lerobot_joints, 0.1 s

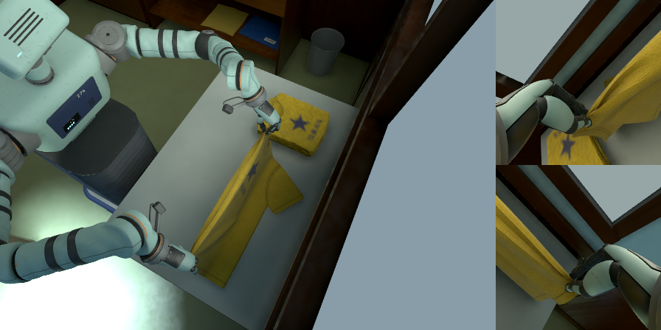R joints 108 64 -76 83 -128 81 -155, 690 -214 195, -1 0 -100, 100 -1 -1, 1, tips 13 28 105, 18 42 105, 3 42 105. L joints 87 53 -38 82 88 -105 71, 692 217 195, 0 0 -100, -100 0 0, 0, tips 13 -28 105, 18 -41 105, 4 -41 106. Torso joints 127. Base. Camera 846 -211 912, -19 38 -91, 88 47 1
{"right_j1.pos": 107.9, "right_j2.pos": 63.8, "right_j3.pos": -76.1, "right_j4.pos": 83.1, "right_j5.pos": -127.7, "right_j6.pos": 80.6, "right_j7.pos": -154.8, "right_grip.pos": 1, "right_thumb_x.pos": 12.5, "right_thumb_y.pos": 28.5, "right_thumb_z.pos": 105.3, "right_index_x.pos": 18.2, "right_index_y.pos": 41.9, "right_index_z.pos": 105.4, "right_middle_x.pos": 2.9, "right_middle_y.pos": 41.7, "right_middle_z.pos": 105.5, "left_j1.pos": 86.7, "left_j2.pos": 52.8, "left_j3.pos": -37.6, "left_j4.pos": 81.9, "left_j5.pos": 87.8, "left_j6.pos": -105.1, "left_j7.pos": 71.2, "left_grip.pos": 0, "left_thumb_x.pos": 13.1, "left_thumb_y.pos": -28.1, "left_thumb_z.pos": 104.9, "left_index_x.pos": 17.9, "left_index_y.pos": -40.7, "left_index_z.pos": 105.1, "left_middle_x.pos": 3.7, "left_middle_y.pos": -40.5, "left_middle_z.pos": 105.5, "t1.pos": 127.4, "forward.pos": 0.0, "left.pos": 0.0, "turn_left.pos": 0.0}

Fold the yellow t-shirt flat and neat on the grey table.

{"right_j1.pos": 108.4, "right_j2.pos": 63.3, "right_j3.pos": -76.2, "right_j4.pos": 81.6, "right_j5.pos": -127.5, "right_j6.pos": 80.6, "right_j7.pos": -155.7, "right_grip.pos": 0, "right_thumb_x.pos": 19.4, "right_thumb_y.pos": 74.1, "right_thumb_z.pos": 75.5, "right_index_x.pos": 13.5, "right_index_y.pos": 11.9, "right_index_z.pos": 85.3, "right_middle_x.pos": 5.0, "right_middle_y.pos": 26.7, "right_middle_z.pos": 95.6, "left_j1.pos": 87.6, "left_j2.pos": 52.4, "left_j3.pos": -37.6, "left_j4.pos": 80.6, "left_j5.pos": 87.5, "left_j6.pos": -105.1, "left_j7.pos": 70.4, "left_grip.pos": 0, "left_thumb_x.pos": 20.1, "left_thumb_y.pos": -72.7, "left_thumb_z.pos": 76.8, "left_index_x.pos": 13.6, "left_index_y.pos": -11.9, "left_index_z.pos": 86.1, "left_middle_x.pos": 4.7, "left_middle_y.pos": -24.6, "left_middle_z.pos": 95.3, "t1.pos": 127.4, "forward.pos": 0.0, "left.pos": 0.0, "turn_left.pos": 0.0}
